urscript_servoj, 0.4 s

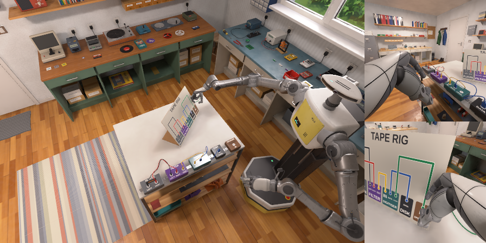R joints 28 59 -20 82 65 -51 46, 728 -495 132, 16 52 -84, 92 -40 -7, 14, tips 16 29 122, 18 72 123, 6 47 80, -11 43 71. L joints 5 64 -23 136 15 -38 88, 562 250 252, 38 -59 -71, -92 -15 -37, 14, tips 16 -29 122, 17 -73 124, 7 -47 80, -11 -44 71. Torso joints 801. Base. Camera 969 668 1408, -6 -61 -79, -99 11 -2
servoj([0.4898, 1.0225, -0.3459, 1.4365, 1.1405, -0.8898, 0.8103]) # right
rq_move(220) # right
set_thumb([0.016, 0.029, 0.122]) # right
set_index([0.018, 0.072, 0.123]) # right
set_middle([0.006, 0.047, 0.080]) # right
set_ring([-0.011, 0.043, 0.071]) # right
servoj([0.0923, 1.1247, -0.3961, 2.3750, 0.2695, -0.6712, 1.5366]) # left
rq_move(220) # left
set_thumb([0.016, -0.029, 0.122]) # left
set_index([0.017, -0.073, 0.124]) # left
set_middle([0.007, -0.047, 0.080]) # left
set_ring([-0.011, -0.044, 0.071]) # left
set_torso([0.801])
set_base([0.000, 0.000, 0.0000])

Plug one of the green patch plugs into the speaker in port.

servoj([0.7343, 0.8724, -0.4380, 0.8551, 1.2402, -0.8863, 0.5147]) # right
set_index([0.017, 0.072, 0.123]) # right
set_ring([-0.011, 0.043, 0.070]) # right
servoj([0.0898, 1.1257, -0.3944, 2.3764, 0.2695, -0.6694, 1.5369]) # left
set_index([0.017, -0.072, 0.124]) # left
set_middle([0.007, -0.047, 0.079]) # left
set_base([0.000, 0.000, 0.0004])
